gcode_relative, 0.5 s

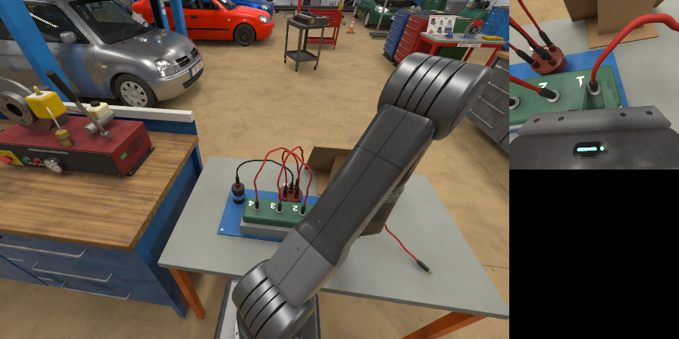R 444 -183 138, 71 -6 -70, -9 -100 0, 25. Base. Camera -86 11 802, 74 11 -67, 14 -99 0

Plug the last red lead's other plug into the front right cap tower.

G91 G1 X-43.2 Y-2.6 Z30.4 A-0.2 B2.7 C3.3 S25.2
